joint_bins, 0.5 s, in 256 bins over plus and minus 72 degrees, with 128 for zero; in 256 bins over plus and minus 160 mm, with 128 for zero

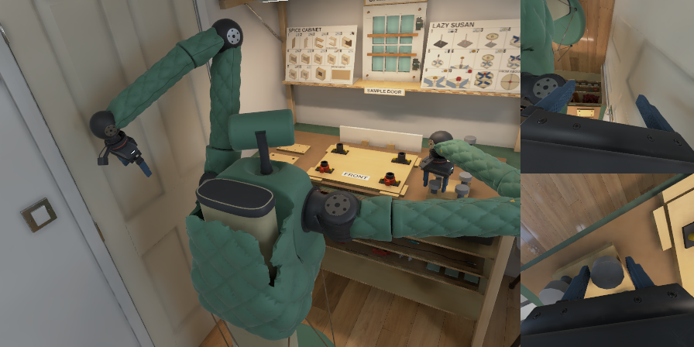R joints 110 77 -109 121 -86 88 -121, 616 -445 80, 0 0 -100, 26 96 0, 64. L joints 157 -3 24 135 20 84 13, -119 424 427, 32 12 -94, 6 99 15, 110. Torso joints 575. Base. Camera -765 -585 991, 69 51 -51, 52 -84 -14

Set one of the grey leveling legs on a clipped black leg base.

128 128 128 128 128 128 128 89 128 128 128 128 128 128 128 255 128 128 128 128
